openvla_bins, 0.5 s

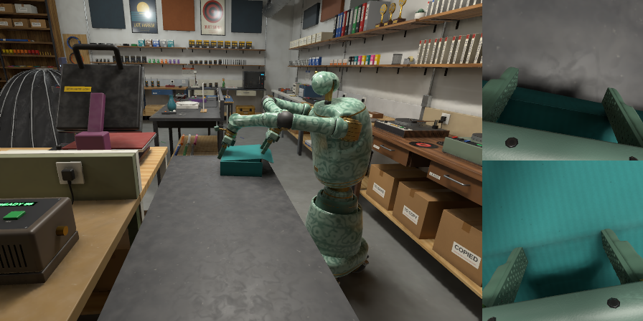R 123 -62 1565, -48 82 30, 2 -33 94, 80. L -118 -36 1586, -43 85 30, 3 -32 95, 91. Base. Camera 1349, 2 -95 -32

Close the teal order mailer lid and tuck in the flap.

126 123 126 128 128 128 186 128 128 128 128 128 128 211 128 128 128
